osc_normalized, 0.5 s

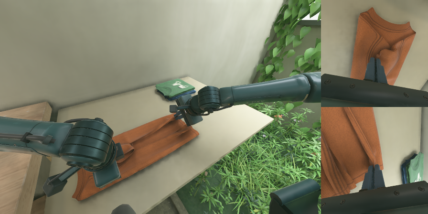R 501 -204 33, 60 18 -78, 75 21 63, 4. L 341 74 34, 37 9 -93, 89 24 38, 3. Base. Head -15 36. Camera 114 -22 390, 78 -21 -59, -26 -97 0

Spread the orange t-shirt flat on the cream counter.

[-0.031, -0.013, -0.006, -0.041, 0.116, 0.001, 0.66, -0.058, -0.015, -0.010, -0.011, 0.038, 0.007, 0.83, 0.000, 0.000, 0.000, 0.000, 0.000]
